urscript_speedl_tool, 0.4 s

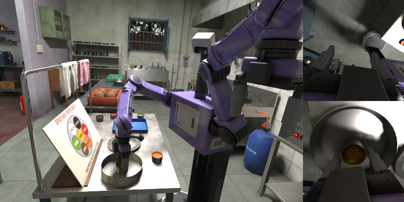R -111 525 683, 0 100 0, -44 0 90, 69. L 228 119 316, 0 100 0, -44 0 90, 94. Base. Camera 573, 2 28 96, 100 -6 0

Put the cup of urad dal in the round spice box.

speedl(in_tool([-0.002, 0.002, -0.057, 0.00, 0.00, 0.00]), a=5) # right
rq_move(67) # right
speedl(in_tool([0.000, 0.000, 0.000, 0.00, 0.00, 0.00]), a=5) # left
rq_move(0) # left
set_base([0.000, 0.000, 0.000])
